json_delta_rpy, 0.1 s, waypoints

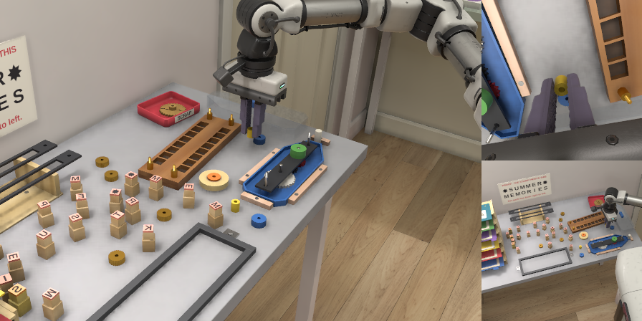R 698 110 46, 0 0 -100, 98 19 0, 14. Camera 60 888 602, 55 -65 -53, -74 -67 5

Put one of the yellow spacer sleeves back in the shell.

{"arm": {"position": {"x": -22.2, "y": -20.1, "z": 40.0}, "rotation": {"roll": 0.3, "pitch": 0.1, "yaw": 0.5}, "grip": 0.08}}
